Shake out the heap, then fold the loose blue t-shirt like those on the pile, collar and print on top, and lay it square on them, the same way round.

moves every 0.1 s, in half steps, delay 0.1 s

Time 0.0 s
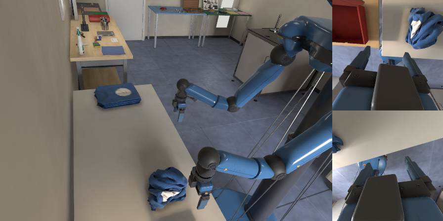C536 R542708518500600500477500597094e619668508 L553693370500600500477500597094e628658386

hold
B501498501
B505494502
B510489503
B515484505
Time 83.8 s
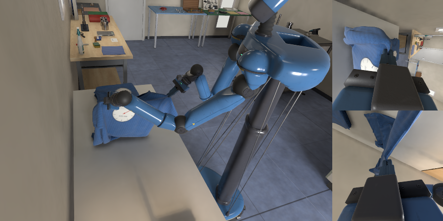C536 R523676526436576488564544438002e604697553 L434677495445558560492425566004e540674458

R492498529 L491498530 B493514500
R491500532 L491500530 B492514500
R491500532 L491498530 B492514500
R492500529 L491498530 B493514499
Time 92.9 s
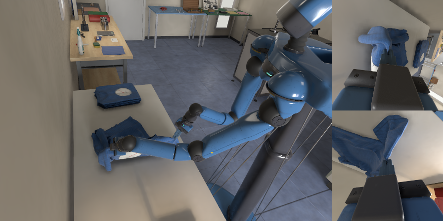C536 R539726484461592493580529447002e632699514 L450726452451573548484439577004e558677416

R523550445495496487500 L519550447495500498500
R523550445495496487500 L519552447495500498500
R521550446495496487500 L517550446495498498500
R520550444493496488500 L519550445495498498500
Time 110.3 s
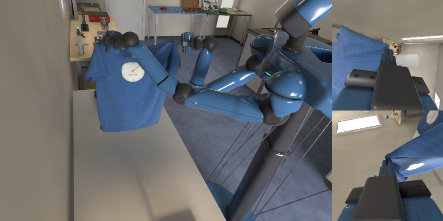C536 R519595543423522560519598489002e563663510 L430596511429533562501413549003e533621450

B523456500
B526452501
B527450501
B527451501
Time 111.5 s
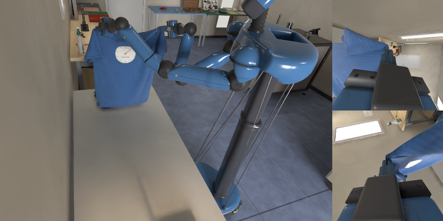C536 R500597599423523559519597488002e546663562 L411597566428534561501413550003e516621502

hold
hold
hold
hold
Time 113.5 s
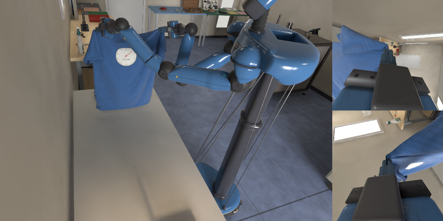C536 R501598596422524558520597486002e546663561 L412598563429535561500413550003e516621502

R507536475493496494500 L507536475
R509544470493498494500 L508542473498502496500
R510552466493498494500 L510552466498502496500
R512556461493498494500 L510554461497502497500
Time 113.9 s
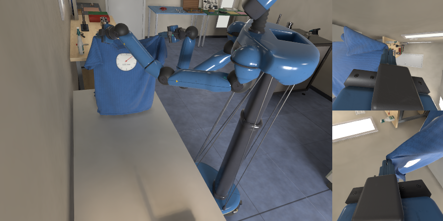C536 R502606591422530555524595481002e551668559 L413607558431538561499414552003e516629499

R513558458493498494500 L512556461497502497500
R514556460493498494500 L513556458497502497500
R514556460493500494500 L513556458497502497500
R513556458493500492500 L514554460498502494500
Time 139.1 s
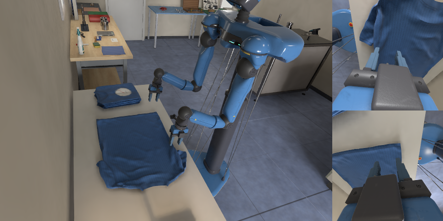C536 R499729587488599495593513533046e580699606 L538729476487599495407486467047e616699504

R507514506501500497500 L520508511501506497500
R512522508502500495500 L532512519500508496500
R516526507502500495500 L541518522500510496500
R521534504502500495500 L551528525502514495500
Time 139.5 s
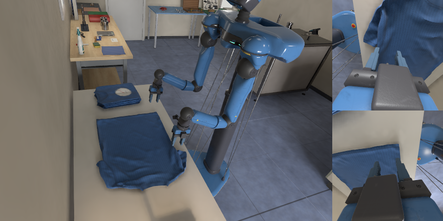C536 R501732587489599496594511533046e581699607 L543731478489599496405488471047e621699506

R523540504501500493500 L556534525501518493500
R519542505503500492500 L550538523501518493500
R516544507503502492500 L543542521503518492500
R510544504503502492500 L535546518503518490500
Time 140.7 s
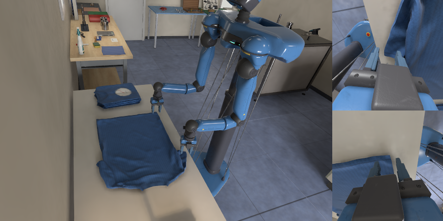C536 R507758589500600500594500533046e585699608 L560758486500600501400500498047e636698511

L500502500
L500500500
hold
R500502500 L500500500
R501508502 L500506500
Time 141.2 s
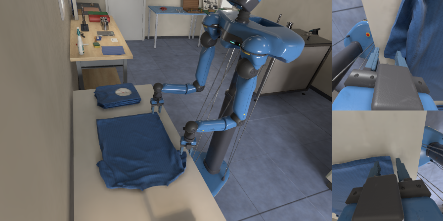C536 R507759589500600500594500533046e585699608 L560759486500600501400500497047e636698511

R501512502 L500512500
R499512503 L500512500
R499510503 L500510500
R500508500 L500506500
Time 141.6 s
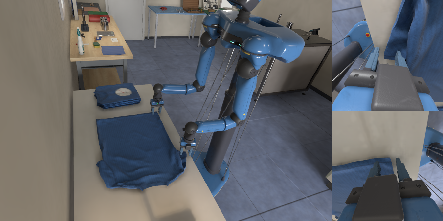C536 R507761589500600500594500533046e585699608 L560762486500600501400500497047e636698511

R500506500 L500504500
hold
hold
hold
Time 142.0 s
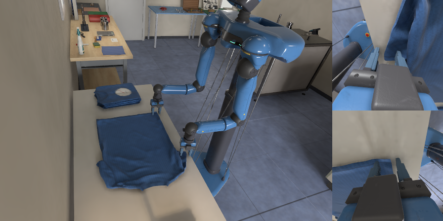C536 R507762589500600500594500533046e585699608 L560762486499600501400499497047e636698511

R500504500500500500460 L500502500499500498460
R500504500500500500460 L500502500499500498460
R500502500501500497460 L500500500500500500460
R500502500501500497460
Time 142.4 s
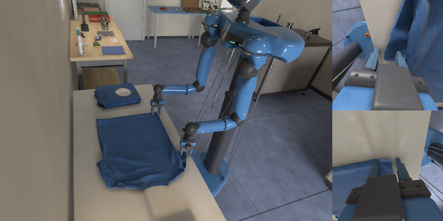C536 R507762589499600500594501533044e585699608 L560762486500600500400500498047e636698511

R503502501500500500490 L500500500499500498460
R503504501500500500492 L501500502499500498490
R503504501501500497495 L503500501500500500493
L502500499500500500495
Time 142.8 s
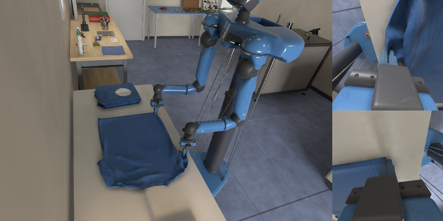C536 R507762589499600500594501533007e585699608 L560762486500600500400500498005e636698511

R500502500500500500500
L498500501
R500504500
hold
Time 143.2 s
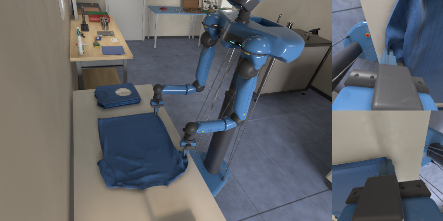C536 R507762589500600500594500533003e585699608 L561762486500600500400500498003e636698511

hold
hold
hold
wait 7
R503502501 L503498501
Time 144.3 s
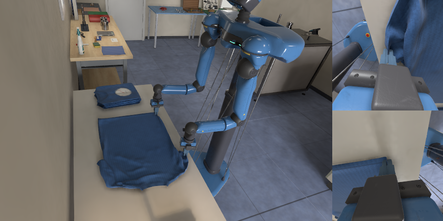C536 R507762589500600500594500533003e585699608 L561762486500600500400500498003e636698511

R503500501 L506494500
R500498500 L511492500
R500498500 L513490501
R500494500498500501500 L513484501
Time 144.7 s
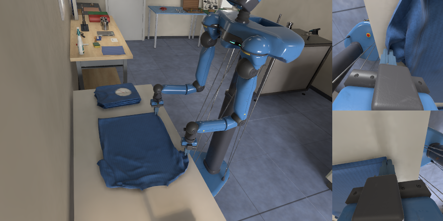C536 R507762589500600500594500533003e585699608 L562761486500600500400500498003e638698512

R500492500 L515480500500498500500
R498490501499500503500 L514478498500496500500
R498488501 L512474497500496500500
R497486499499502503500 L507470497500496500500
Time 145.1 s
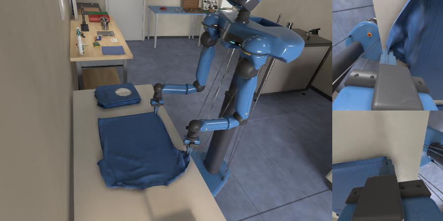C536 R507760589498600499594502533003e586699608 L565756486500600500400500496003e641697513

R497486499 L506468498500496500500
R497486499499500503500 L501466497499494503500
R495484498500500504500 L498464494497492503500
R493482499500500504500 L491458493498490505500
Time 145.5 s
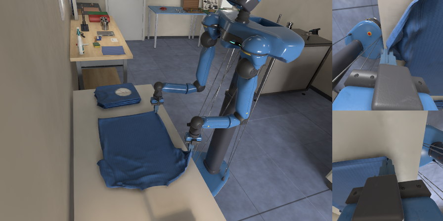C536 R506757589496600498594504533003e586699608 L566749486498600500400498492003e642697514

R490482497499500503500 L484454492499490507500
R488482496499500503500 L477452492499490507500
R487480495499500503500 L472452490497488510500
R485482495499500503500 L469454489497486510500
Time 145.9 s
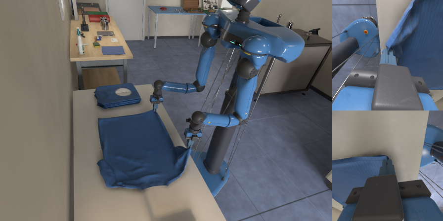C536 R504753588494600498594506533003e586699608 L562739484493600498402493484003e640697513

R485484495 L467460488497486510500
R484484493 L462464487497484510500
R482484492 L458468487499484509500
R478486494501500497500 L448470484501484508500
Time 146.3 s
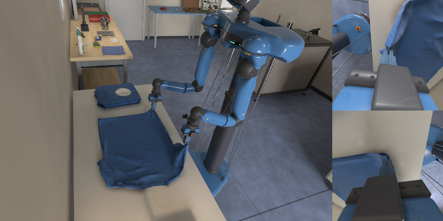C536 R501749587493600497594507532003e583699607 L554730481486599495405485473003e634698511

R475488493502500495500 L440474481501482508500
R474488489502500495500 L437476478500482506500
R474490489502500495500 L435478479502482506500
R475494491501500493500 L434484482503482503500
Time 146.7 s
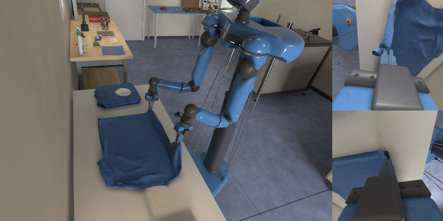C536 R495747585496600499595504532003e575699605 L541724477482598494410481460003e622699507

R475496491501500493500 L436492481503482501500
R475498493503500492500 L436500481503482501500
R475502491503500492500 L436508481504482498500
R475506491503500490500 L435514479505482496500
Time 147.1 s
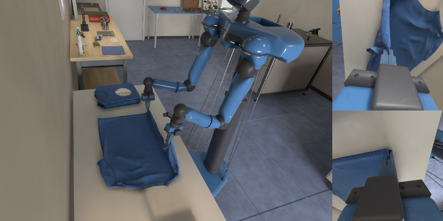C536 R489746583503600501595497533003e566697603 L527723473482598494417482448003e608698501

R475508491503500490500 L435518479505482496500
R475510491503500492500 L438524480505482496500
R477510492503500492500 L440528481506482493500
R480510493503500490500 L448528484506484493500
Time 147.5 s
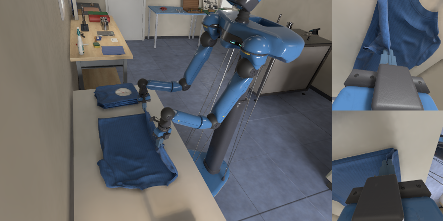C536 R484748581510599503594490532003e556694600 L512728468488599496424488436003e593695497

R483510494503500490500 L455528486504486494500
R485510495503500492500 L461530488502486495500
R485510495503500492500 L463532489502486495500
R487512495503500492500 L466534490502488495500
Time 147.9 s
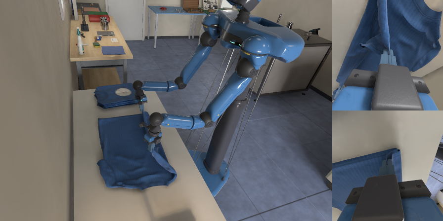C536 R480751580517598505593482532003e548691598 L502735465494600498432494427003e582689493

R488512496502500495500 L468538489502488495500
R490510497502500495500 L475538491503490497500
R493510499502500495500 L481532495501492497500
R497508497502500495500 L486528497501492497500
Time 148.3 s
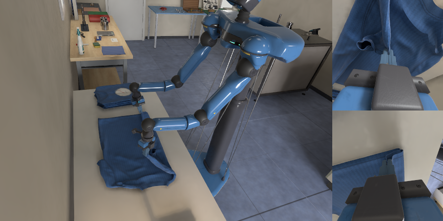C536 R477754579522597507592477532003e542688596 L496744463498600500438498422003e573684490

R497506499 L490522497501494497500
R498504501501500497500 L495518498501494497500
R500504500500500496500 L495512498
L497506499500498500500
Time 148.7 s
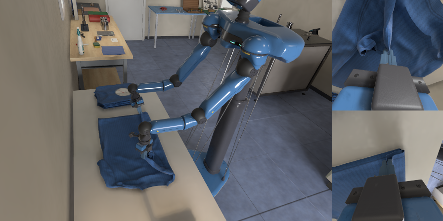C536 R477755579524597508591474531003e539686595 L494749463500600500441500419003e569681488

hold
hold
hold
hold
hold
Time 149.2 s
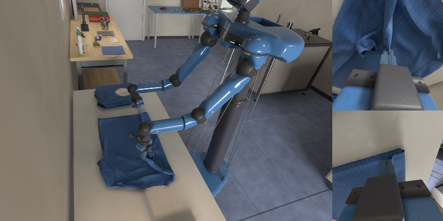C536 R477755579525596508591474531003e538685595 L493749462500600500442500419003e568680488

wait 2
R497500499502500499500 L500502500
R493502499 L497504499
R490504497501498497500 L494508500
R490504496 L491512499
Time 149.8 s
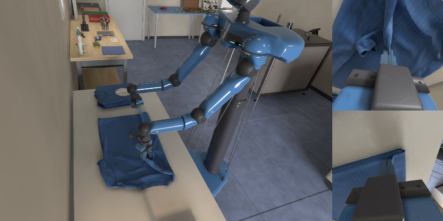C536 R476756579526596509591473531003e537684594 L493750462500600500442500419003e568680488

R487506495502500499500 L491514499
R488510496501500497500 L491516499
R490508496 L491518499
R490508497 L493520499
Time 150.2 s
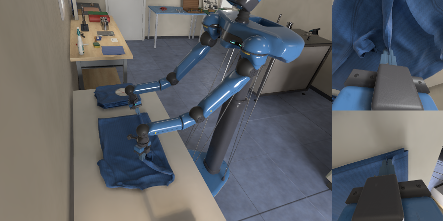C536 R473757578528596510590471532003e532681593 L491753462500600500442500419003e565678487

R493508499502500499500 L493518499
R495506498 L496514500
R497506499501500497500 L497510499
R499504498 L497508499
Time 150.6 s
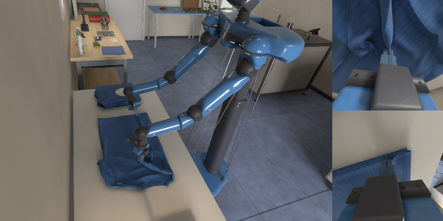C536 R472759577528595511590470531003e528677592 L489757462500600500442500419003e562675486

hold
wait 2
R501500502
hold
L500494496501496502500
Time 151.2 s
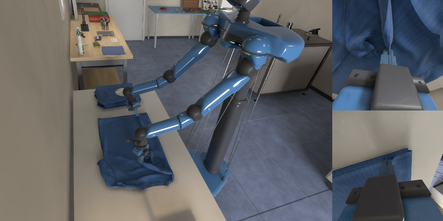C536 R472760577529595511590469531003e526676591 L489758462500600500442500419003e561674486

L499488492499492503500
L498484490498490505500
L498480486498490505500
L496480480498488505500
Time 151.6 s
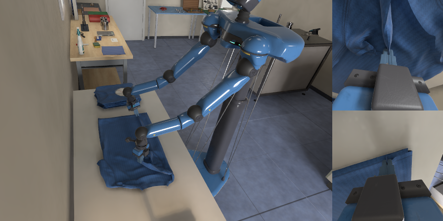C536 R471760577529595511590469531003e526676591 L489756460498600499446498416003e563676486

L494482474499484507500
L493490466499482509500
L491500463499482509500
L490506465499482507500
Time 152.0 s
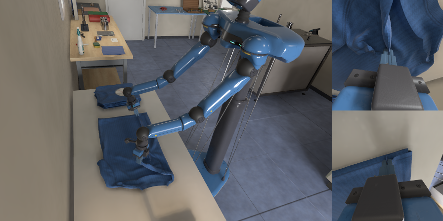C536 R471760577529595511590469531003e526676591 L488753455492600498456495410003e565676484

L491510473499484507500
L495512483499486507500
L499514492499488507500
L499514498498490505500
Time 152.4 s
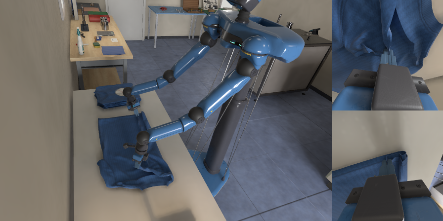C536 R471760577529595511590469531003e526676591 L486755449488599496467492406003e564675481

L500512500499492503500
L500510500501494502500
L499508498501494502500
hold
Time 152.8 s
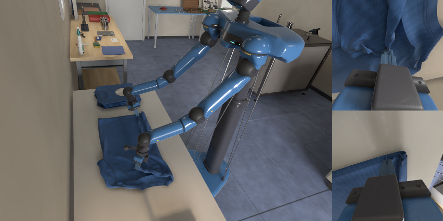C536 R472760577529595511590469531003e526676591 L486758448485599495474491404003e564675482

L500500500
hold
hold
L502496504499504498500
L505492507499506498500
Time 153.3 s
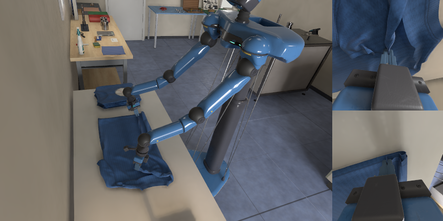C536 R471760577529595511590469531003e526676591 L486758448485599495475491404003e564675481

L508488510500508496500
L509482511500510496500
L516476517498514496500
L524472522498516496500
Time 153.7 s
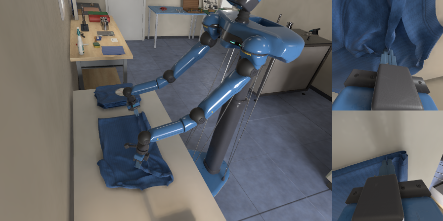C536 R471760577529595511590469531003e526676591 L487755451487599496467492406003e566677483

L531462528498520496500
L538454534498524496500
L547446541498526496500
L558440546498526496500
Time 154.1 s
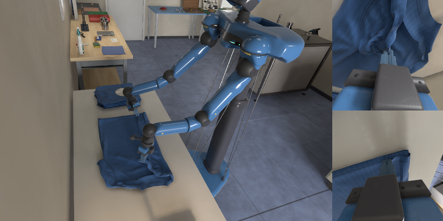C536 R471760577529595511590469531003e526676591 L495746457489599496452491413003e574684488

L563440548498528496500
L564446545498528496500
L558460537497524499500
L549472530497522499500
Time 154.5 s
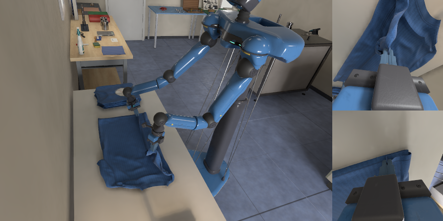C536 R472760577529595511590469531003e526676591 L508733467489599496436490424003e587692494

L540482523499520498500
L530488516498516501500
L524492512498512501500
L518494508498510501500
